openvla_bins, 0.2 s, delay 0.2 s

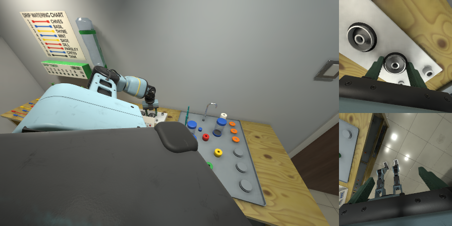R 292 288 56, 0 77 64, 41 58 -71, 110. L -136 14 871, 0 78 63, 98 -14 17, 57. Base. Head 66 39. Camera 607, 0 -77 -63

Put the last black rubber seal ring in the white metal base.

128 128 128 128 128 128 255 128 128 128 128 128 128 158 128 128 128 128 128
